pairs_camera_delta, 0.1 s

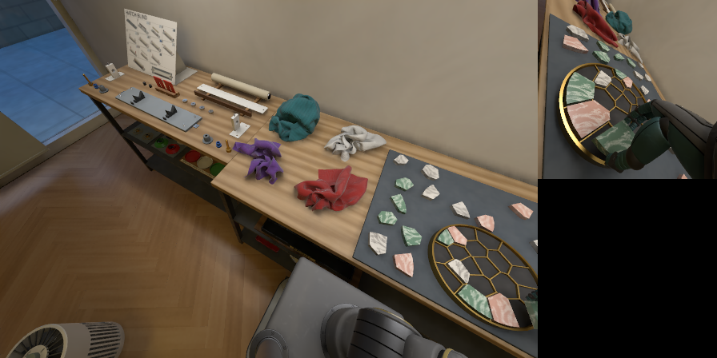R 649 317 463, 0 57 82, -6 -82 57, 49, tips 13 7 105, 18 70 105, 3 68 105. Base. Camera 635, 0 -57 -82

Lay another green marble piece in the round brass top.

position x=-3 y=+4 z=+12 rotation rx=+0.0 ry=-2.6 rz=-3.7 grip=-15 thumb thumb_x=+0 thumb_y=+10 thumb_z=-1 index index_x=+0 index_y=-6 index_z=+0 middle middle_x=+1 middle_y=-3 middle_z=+0 | base forward=+0 left=+0 turn_left=+0.0
